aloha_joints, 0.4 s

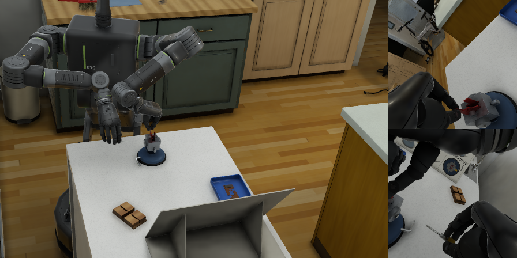R joints 96 11 -95 110 -135 74 -90, 434 117 104, 13 15 -98, 92 34 18, 7, tips 15 35 125, 21 56 126, 4 57 126, -12 51 122, -28 53 110. L joints 128 25 -134 97 124 -106 164, 380 240 135, -23 -4 -97, 45 -89 -7, 0, tips 15 -40 125, 16 -52 126, 6 -44 64, -10 -42 58, -22 -41 52. Torso joints 312. Base. Camera 2086 356 1339, -82 2 -57, -3 100 8
[2.226, 0.440, -2.344, 1.695, 2.172, -1.849, 2.857, 0.00, 0.015, -0.040, 0.125, 0.016, -0.052, 0.126, 0.006, -0.044, 0.064, -0.010, -0.042, 0.058, -0.022, -0.041, 0.052, 1.669, 0.184, -1.657, 1.917, -2.357, 1.287, -1.578, 0.07, 0.015, 0.035, 0.125, 0.021, 0.056, 0.126, 0.004, 0.057, 0.126, -0.012, 0.051, 0.122, -0.028, 0.053, 0.110, 0.312, 0.000, 0.000, 0.000]

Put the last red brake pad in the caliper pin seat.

[2.205, 0.439, -2.349, 1.698, 2.159, -1.829, 2.865, 0.00, 0.015, -0.039, 0.125, 0.016, -0.053, 0.126, 0.006, -0.044, 0.065, -0.011, -0.042, 0.057, -0.021, -0.040, 0.053, 1.669, 0.184, -1.657, 1.918, -2.357, 1.288, -1.577, 0.00, 0.015, 0.042, 0.122, 0.021, 0.054, 0.125, 0.004, 0.053, 0.124, -0.012, 0.051, 0.122, -0.028, 0.053, 0.110, 0.312, 0.000, 0.000, 0.000]
